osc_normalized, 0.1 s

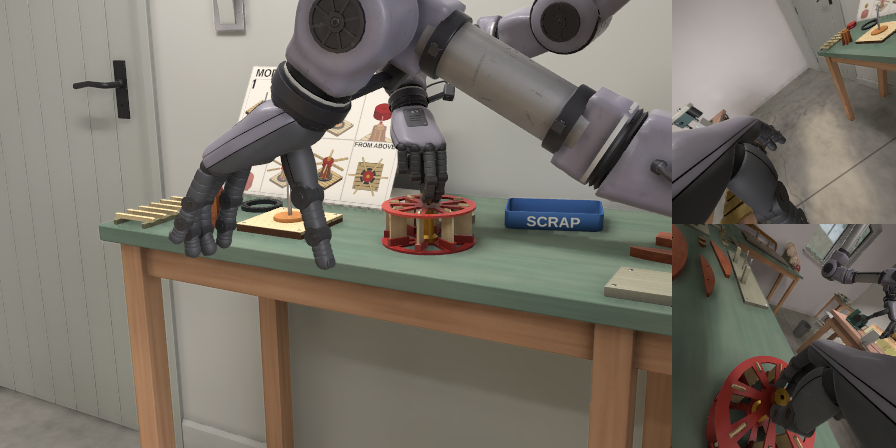R 499 -358 902, 0 -1 -100, -56 83 -1, 18, tips 15 31 124, 22 64 125, 5 63 125, -11 40 63, -27 37 57. L 456 264 989, 0 0 -100, -99 15 0, 96, tips 15 12 123, 26 -106 124, 5 -106 125, -16 -106 122, -40 -102 103. Base. Camera 121 875 1190, 39 -89 -25, -92 -39 -3

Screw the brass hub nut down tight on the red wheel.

[0.001, -0.001, -0.002, -0.003, 0.000, -0.304, 0.93, 0.000, 0.000, 0.000, 0.000, 0.000, 0.000, 0.000, 0.000, 0.000, 0.000, 0.000, 0.000, 0.000, 0.000, 0.000, 0.000, 0.000, 0.000, 0.000, 0.000, 0.000, -1.00, 0.000, 0.000, 0.000, 0.000, 0.000, 0.000, 0.000, 0.000, 0.000, 0.000, 0.000, 0.000, 0.000, 0.000, 0.000, 0.000, 0.000, 0.000]
